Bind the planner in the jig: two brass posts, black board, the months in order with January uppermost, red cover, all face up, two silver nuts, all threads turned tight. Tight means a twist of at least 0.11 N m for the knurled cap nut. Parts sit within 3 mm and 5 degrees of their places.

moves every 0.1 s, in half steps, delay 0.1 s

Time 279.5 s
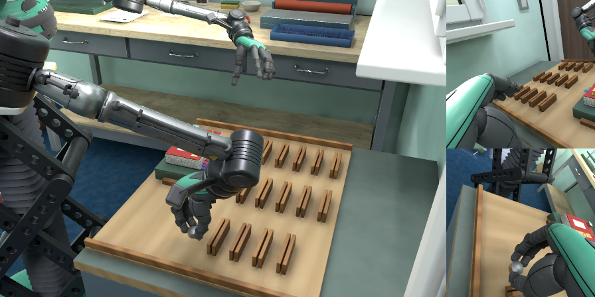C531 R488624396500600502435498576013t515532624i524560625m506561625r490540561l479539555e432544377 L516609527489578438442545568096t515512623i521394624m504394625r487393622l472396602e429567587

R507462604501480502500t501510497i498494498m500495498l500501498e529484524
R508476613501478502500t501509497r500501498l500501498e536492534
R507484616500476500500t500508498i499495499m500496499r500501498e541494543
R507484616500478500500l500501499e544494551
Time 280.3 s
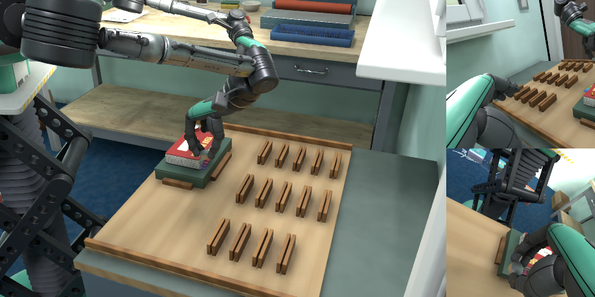C531 R491614444497600502414497551014t515531624i524560625m506561625r490541557l478541551e447539394 L516609527489578438442545568096t515512623i521394624m504394625r487393622l472396602e429567587

R507498616500476500500i499497499r500501500e537512593
R507500616502476499500t500505499i500498499r500500501l500500501e531514598
R505500610502478499500t500504499r500500502e523514601
R506500600501482497500l501499502e515512599
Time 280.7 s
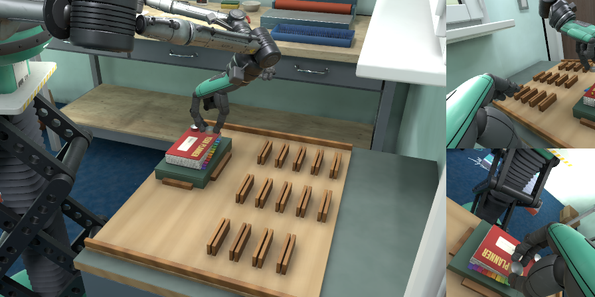C531 R493613469497600501406496535015t515531624i524561625m506561625r490542557l478542552e455541414 L516609527488578438442545568096t515512623i521394624m504394625r487393622l472396602e429567587

R504512571499486498500
R503522538500492500500t500505499i499497500
R501516513t500507498i499496499m500497499
R501506502
